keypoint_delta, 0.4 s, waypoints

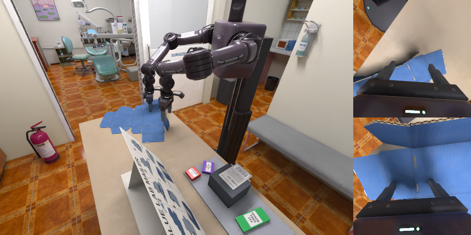R -182 620 1032, -1 100 0, 10 0 -99, 90. L -48 533 796, -2 100 -1, -33 -2 -94, 90. Base. Camera 635, 1 57 82, 100 -2 0

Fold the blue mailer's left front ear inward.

R501510502502501504505500496 L518502477535501497470498509 B500500500
